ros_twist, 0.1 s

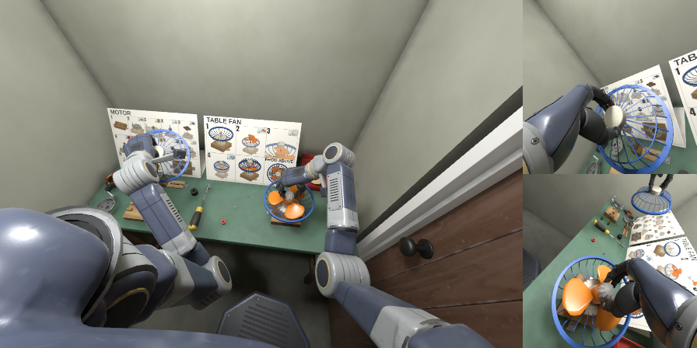R 499 32 147, 0 0 -100, -11 99 0, 25, tips 14 26 124, 24 66 125, 6 66 125, -10 40 63, -21 39 57. L 437 499 291, 42 34 -84, -57 -62 -54, 38, tips 15 -20 124, 24 -73 125, 7 -72 126, -10 -43 56, -22 -42 51. Base. Camera 107 23 740, 60 18 -78, 29 -96 0

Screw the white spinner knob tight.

right_twist: {linear: {x: 0.004, y: -0.001, z: -0.001}, angular: {x: 0.01, y: 0.00, z: -1.99}}
right_gripper: {position: 0.011}
right_thumb: {thumb_x: 0.000, thumb_y: 0.000, thumb_z: 0.000}
right_index: {index_x: 0.000, index_y: 0.000, index_z: 0.000}
right_middle: {middle_x: 0.000, middle_y: 0.000, middle_z: 0.000}
right_ring: {ring_x: 0.001, ring_y: -0.001, ring_z: -0.014}
right_little: {little_x: 0.000, little_y: 0.000, little_z: 0.000}
left_twist: {linear: {x: 0.000, y: 0.000, z: 0.000}, angular: {x: 0.00, y: 0.00, z: 0.00}}
left_gripper: {position: 0.022}
left_thumb: {thumb_x: 0.000, thumb_y: 0.000, thumb_z: 0.000}
left_index: {index_x: 0.000, index_y: 0.000, index_z: 0.000}
left_middle: {middle_x: 0.000, middle_y: 0.000, middle_z: 0.000}
left_ring: {ring_x: 0.000, ring_y: 0.000, ring_z: 0.000}
left_little: {little_x: 0.000, little_y: 0.000, little_z: 0.000}
cmd_vel: {linear: {x: 0.000, y: 0.000}, angular: {z: 0.00}}
